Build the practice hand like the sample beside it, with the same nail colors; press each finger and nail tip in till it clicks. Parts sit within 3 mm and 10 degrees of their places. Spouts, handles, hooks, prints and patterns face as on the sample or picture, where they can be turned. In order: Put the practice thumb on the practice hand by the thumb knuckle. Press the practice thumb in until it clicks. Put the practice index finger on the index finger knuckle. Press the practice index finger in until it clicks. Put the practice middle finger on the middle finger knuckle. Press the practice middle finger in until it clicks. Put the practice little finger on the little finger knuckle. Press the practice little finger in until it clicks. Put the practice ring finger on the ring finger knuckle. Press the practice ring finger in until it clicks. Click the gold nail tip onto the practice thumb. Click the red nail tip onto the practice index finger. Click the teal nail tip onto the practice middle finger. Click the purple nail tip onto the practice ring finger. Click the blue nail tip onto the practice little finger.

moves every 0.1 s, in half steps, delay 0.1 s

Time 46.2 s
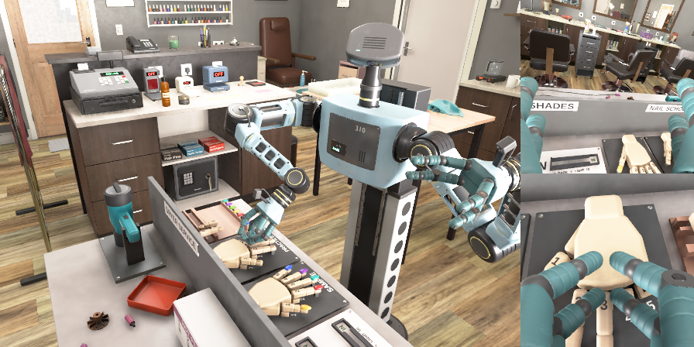C525 R492658482433566466455500589010t519486631i519512630m481512630r481488630e483593555 L581577401404507473472476593112t519566631i519434631m481434631r481566631e651638452

R459470533502580486500t500499500r500497500
R460484530502594483500i500501500e521498462
R463492530501598482500e527472455
R464492532498598481500e527452460
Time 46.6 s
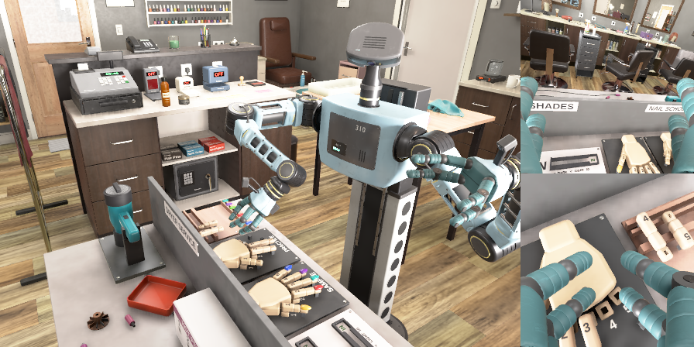C525 R484652488431572496495501600023t519480631i519519631m481519631r481481631e484592553 L581576401404507473472476593112t519566631i519434631m481434631r481566631e651638452

R465494533494600482500e525456467
R465496533491600484500t500501500i500499500m500499500r500501500e519468479
R467498532489600486500e510490487
R469500533486598488500
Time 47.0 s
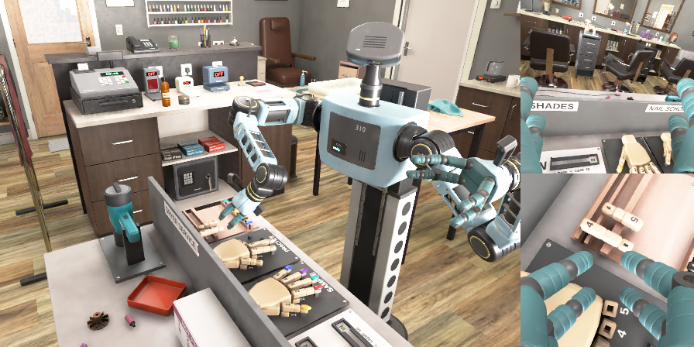C525 R478652494449580533554500584022t519481631i519519631m481519631r481481631e488585547 L581577401404507473472476593112t519566631i519434631m481434631r481566631e651637452

R469500535484598489500e492510509
R471500534483598490500e488506517
R472500533482598493500
R474502532482598496500
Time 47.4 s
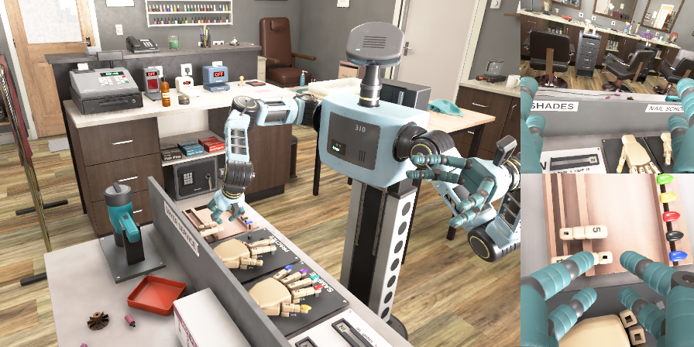C525 R473652500481586547593501537021t519482631i519518631m481518631r481482631e487586549 L581577401404507473472476593112t519566631i519434631m481434631r481566631e651637452

R474502532482598499500
R475502531481598502500
R475504531482598506500
R476506528483598508500
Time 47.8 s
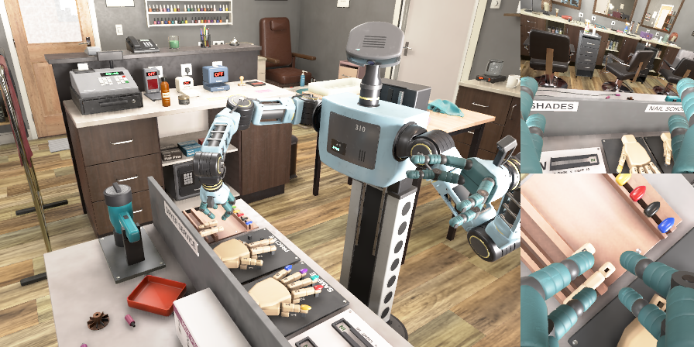C525 R469652505510591540597500477021t519482631i519518631m481518631r481482631e482587557 L581577401404507473472476593112t519566631i519434631m481434631r481566631e651637452

R476510525486596511500
R472516526487592510500
R469524525488584511500
R472530523493558508500
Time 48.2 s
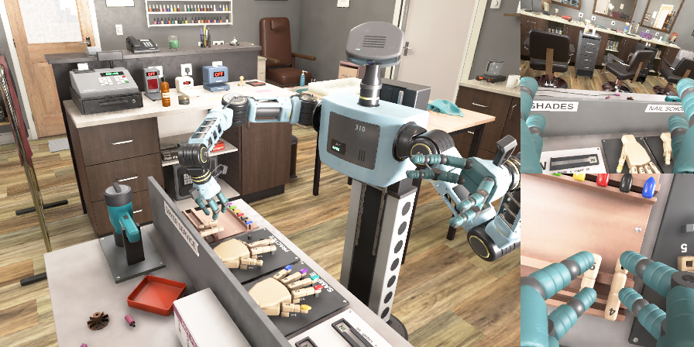C525 R465654509522595521567500426021t519482631i519518631m481518631r481482631e478588569 L581577401404507473472476593112t519566631i519434631m481434631r481566631e651637452

R482532516496530505500
R492524509
hold
hold
